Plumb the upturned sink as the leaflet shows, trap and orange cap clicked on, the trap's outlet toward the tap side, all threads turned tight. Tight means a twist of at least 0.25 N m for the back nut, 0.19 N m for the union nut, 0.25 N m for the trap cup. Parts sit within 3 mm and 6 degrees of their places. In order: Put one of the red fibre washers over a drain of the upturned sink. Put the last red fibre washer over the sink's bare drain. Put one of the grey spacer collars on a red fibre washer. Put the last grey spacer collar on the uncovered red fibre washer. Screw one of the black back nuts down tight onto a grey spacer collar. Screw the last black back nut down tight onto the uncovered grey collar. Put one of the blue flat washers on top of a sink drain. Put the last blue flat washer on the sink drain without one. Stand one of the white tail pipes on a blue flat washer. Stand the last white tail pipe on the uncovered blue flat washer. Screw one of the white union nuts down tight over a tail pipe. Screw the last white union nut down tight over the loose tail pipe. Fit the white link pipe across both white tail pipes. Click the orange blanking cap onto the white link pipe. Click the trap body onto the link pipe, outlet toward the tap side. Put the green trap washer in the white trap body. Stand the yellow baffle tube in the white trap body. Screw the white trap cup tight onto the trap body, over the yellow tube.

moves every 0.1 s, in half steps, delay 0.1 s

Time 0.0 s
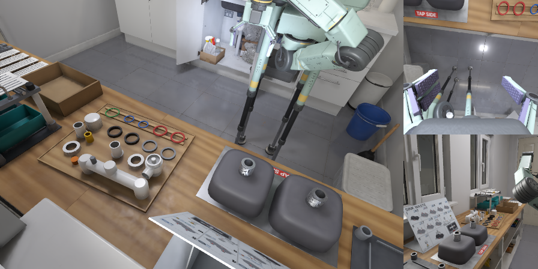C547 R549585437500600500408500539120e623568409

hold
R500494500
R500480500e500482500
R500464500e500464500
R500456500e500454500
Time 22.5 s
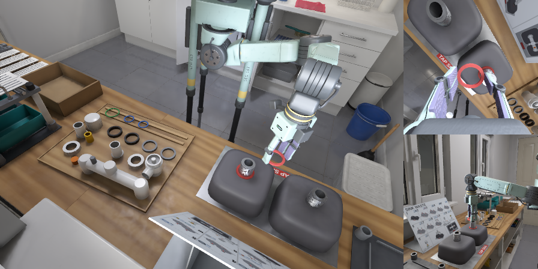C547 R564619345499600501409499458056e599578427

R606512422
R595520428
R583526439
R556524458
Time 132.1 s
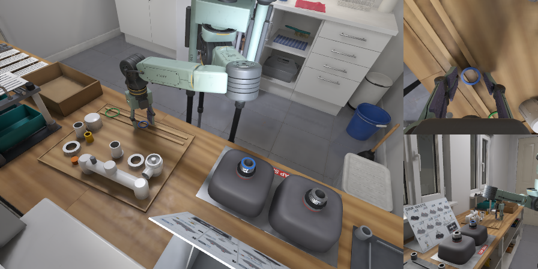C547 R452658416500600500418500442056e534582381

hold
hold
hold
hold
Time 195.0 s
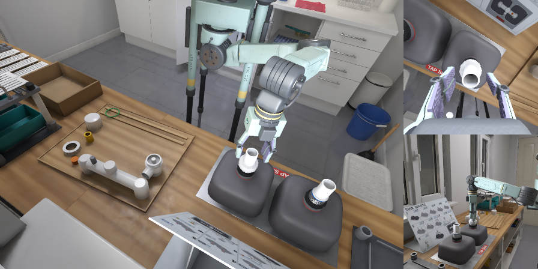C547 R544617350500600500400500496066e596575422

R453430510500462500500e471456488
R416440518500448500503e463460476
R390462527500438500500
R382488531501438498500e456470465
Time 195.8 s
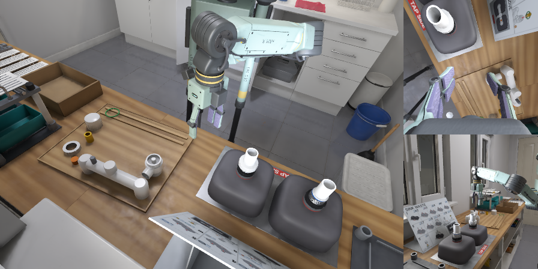C547 R506606360501600500431501428069e580564410

R381538538499434502500e438520440
R385540536502434501500e432514445
R384544535502434501500e424518444
R386546532499436502500e419516450
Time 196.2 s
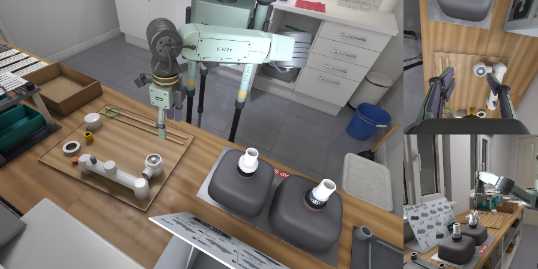C547 R478615369501600500478500402069e563567395

R385548531499436502500e412526449
R386548529499436502500e407524455
R383552529500434503500
R384552525500434503500e397520470
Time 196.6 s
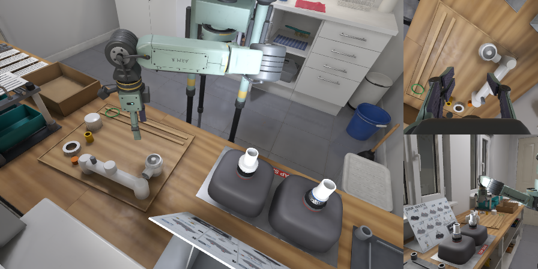C547 R453626375501600500525500403069e542571386

R387548519499436502500e394532473
R384550517499434502500e389528482
R383550514499434502500
R382548513499434502500
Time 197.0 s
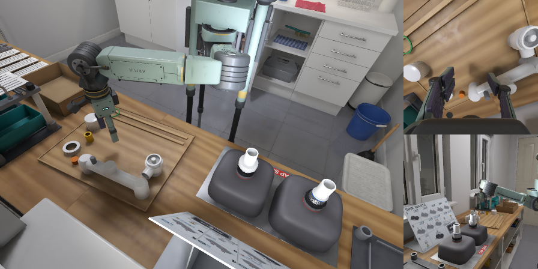C547 R428637379501600500567500426069e518576382

R380548508499434502500
R381546504499436502500
R394538502499444502500
R411530500497452503500
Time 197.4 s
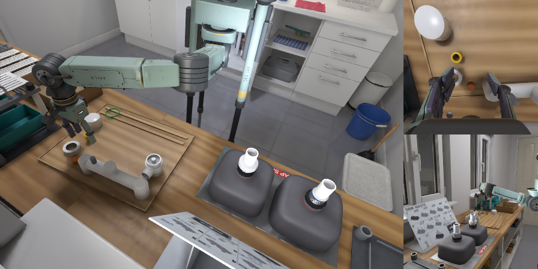C547 R404646381501600501593499462069e493581386

R437522497497464503500
R463512495499478502500
R481506494500490503500
hold
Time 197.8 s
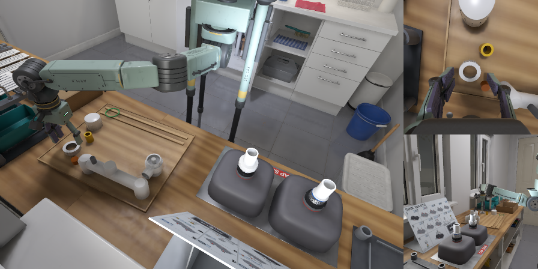C547 R394649381501600500598499480069e484584389

hold
hold
hold
R501510498500476500500
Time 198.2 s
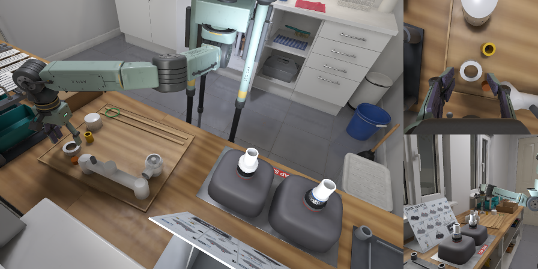C547 R394649381500600500598500480069e484584389

R501520498500458500500
R500534500500468500500
R500538500500488500500
R500534500
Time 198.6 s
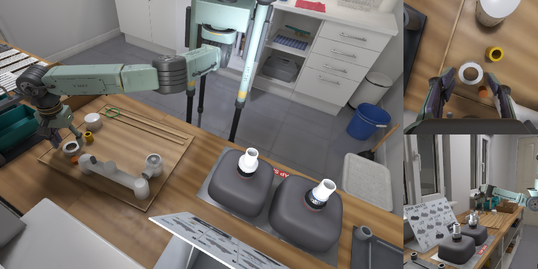C547 R394655381500600500600500501069e484585389

R500524500500500500475
hold
hold
R500500500
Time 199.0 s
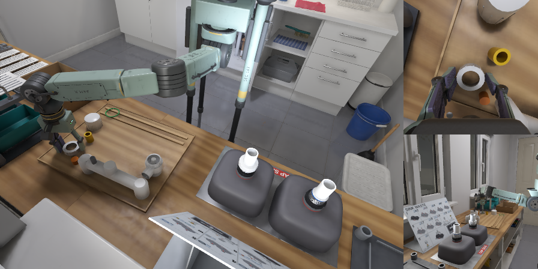C547 R394659381500600500600500501059e484588388

hold
hold
hold
hold
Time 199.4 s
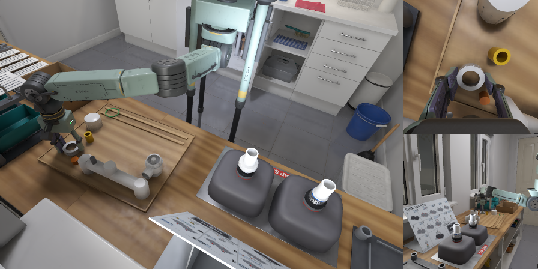C547 R394659381500600500600500501054e484588388

hold
hold
R500486500500498500500
R501470498500492500500
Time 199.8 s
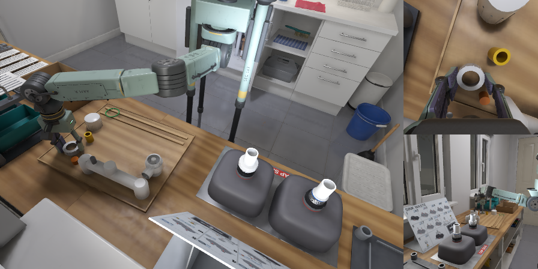C547 R394659381500600500600500501054e484588388

R508442491500482500500
R520422480500472500500
R550416466500462500500
R577420455500456500500
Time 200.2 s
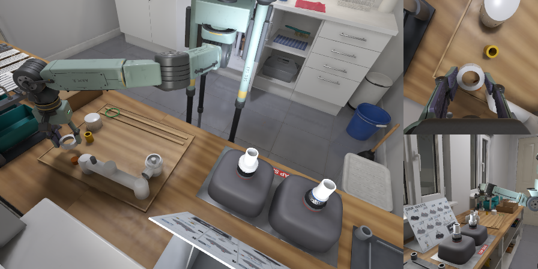C547 R399643377500600500598500521054e489579388

R598434452501454498500
R610444454501452498500e602478479
R616456459501454498500e611490481
R617462461501454498500e611496487
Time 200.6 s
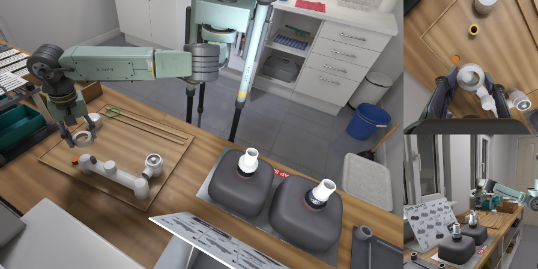C547 R418632368499600500587501549054e505573385

R623462460501454498500e611498492
R625464461501454498500e608492502
R622468464501454498500e605482516
R623470466501452498500e603478524
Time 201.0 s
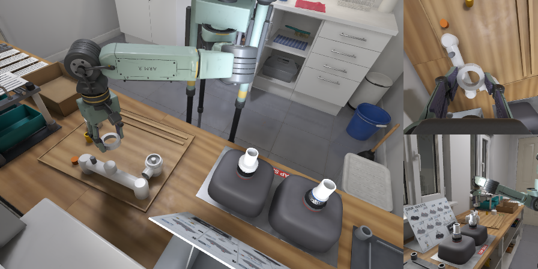C547 R444624360499600500566501575054e529571384

R624472469501454498500e600500522
R627472468501454498500e598510523
R627476468501454498500e592502531
R627476468501454498500e585492538
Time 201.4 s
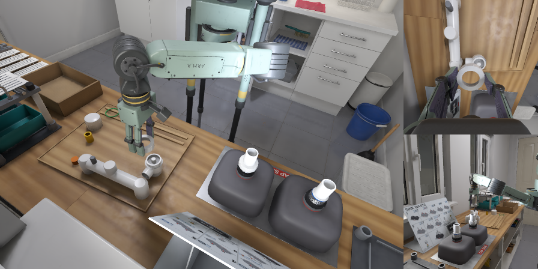C547 R471618353499600500536501593054e551570389

R625476470501454498500
R625478470501454498500
R624480471500454500500
R624480471500454500500
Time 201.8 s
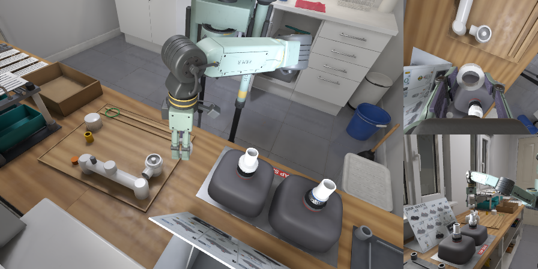C547 R501612346499600500498500600054e572567401

R628480470498454499500
R625484470500454497500e546500542
R627486471501454498500e540500539
R625488473500456500500e534498537
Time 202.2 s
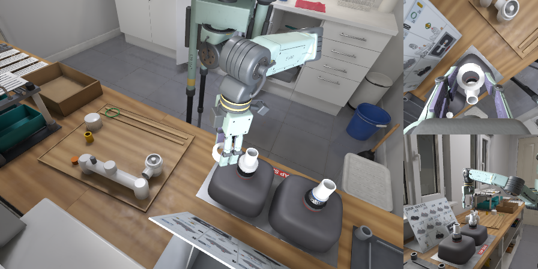C547 R528609340499600500464500593054e582566410

R628490472498454499500e530498533
R627492471500454497500
R630496471501452498500
R627500471500454500500
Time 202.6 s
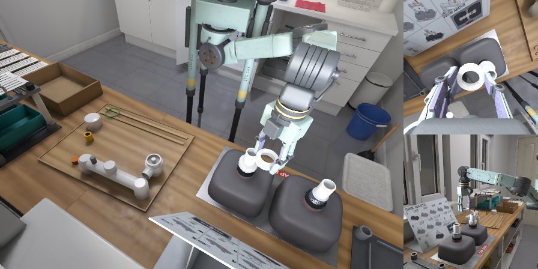C547 R552607335500600500438500579054e587566415

R628508470498454499500
R627514468498454499500
R610520470498460499500
R593524474500466497500
